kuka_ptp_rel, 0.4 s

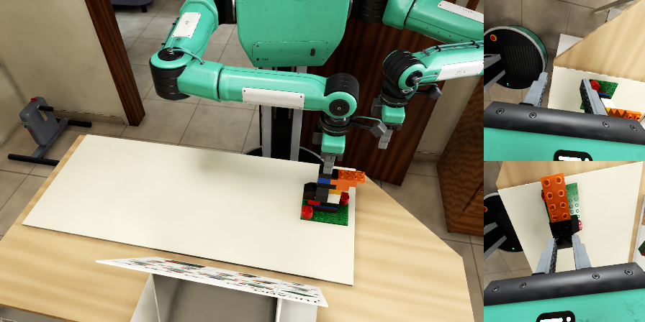R joints 93 8 -90 86 -87 90 -2, 569 73 195, 0 0 -100, 98 -18 0, 24. L joints 79 56 -77 128 87 -97 -30, 453 234 174, 1 0 -100, 98 -18 1, 52. Torso joints 661. Base. Camera 1188 -89 877, -68 -5 -73, -3 100 -5

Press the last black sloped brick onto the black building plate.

R: PTP_REL {A1 0.07, A2 0.05, A3 0.04, A4 0.11, A5 0.08, A6 0.10, A7 0.08}
R: GRIP(56.1)
L: PTP_REL {A1 -0.01, A2 -0.01, A3 -0.01, A4 0.12, A5 -0.04, A6 0.00, A7 0.13}
